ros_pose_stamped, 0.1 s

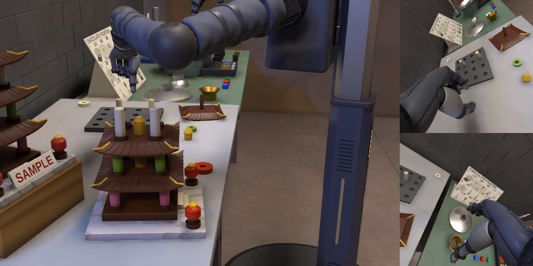R 438 -319 316, 0 0 -100, 100 5 0, 96, tips 15 -12 123, 21 106 124, 4 106 125, -13 107 122, -28 104 102. L 465 216 178, -1 -2 -100, -55 84 -2, 19, tips 15 -23 124, 15 -71 125, 6 -43 74, -10 -40 66, -22 -39 59. Base. Camera -232 1452 540, 35 -87 -34, -93 -37 0
right_pose: {position: {x: 0.4377, y: -0.3190, z: 0.3162}, orientation: {x: 0.689, y: 0.725, z: 0.001, w: 0.000}}
right_gripper: {position: 0.0960}
right_thumb: {thumb_x: 0.0150, thumb_y: -0.0120, thumb_z: 0.1231}
right_index: {index_x: 0.0211, index_y: 0.1056, index_z: 0.1242}
right_middle: {middle_x: 0.0040, middle_y: 0.1063, middle_z: 0.1253}
right_ring: {ring_x: -0.0125, ring_y: 0.1067, ring_z: 0.1216}
right_little: {little_x: -0.0281, little_y: 0.1044, little_z: 0.1022}
left_pose: {position: {x: 0.4647, y: 0.2156, z: 0.1784}, orientation: {x: 0.286, y: -0.958, z: 0.010, w: 0.007}}
left_gripper: {position: 0.0187}
left_thumb: {thumb_x: 0.0151, thumb_y: -0.0233, thumb_z: 0.1244}
left_index: {index_x: 0.0153, index_y: -0.0706, index_z: 0.1250}
left_middle: {middle_x: 0.0064, middle_y: -0.0434, middle_z: 0.0742}
left_ring: {ring_x: -0.0102, ring_y: -0.0401, ring_z: 0.0660}
left_little: {little_x: -0.0217, little_y: -0.0393, little_z: 0.0593}
base: {forward: 0.0000, left: 0.0000, turn_left: 0.000}

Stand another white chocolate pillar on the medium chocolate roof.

right_pose: {position: {x: 0.4377, y: -0.3191, z: 0.3163}, orientation: {x: 0.689, y: 0.725, z: 0.001, w: 0.000}}
left_pose: {position: {x: 0.4800, y: 0.1636, z: 0.1644}, orientation: {x: 0.242, y: -0.970, z: 0.010, w: 0.003}}
left_gripper: {position: 0.0189}
left_thumb: {thumb_x: 0.0149, thumb_y: -0.0230, thumb_z: 0.1244}
left_index: {index_x: 0.0154, index_y: -0.0705, index_z: 0.1250}
left_middle: {middle_x: 0.0063, middle_y: -0.0433, middle_z: 0.0736}
left_little: {little_x: -0.0208, little_y: -0.0392, little_z: 0.0587}
base: {forward: -0.0002, left: 0.0001, turn_left: 0.000}
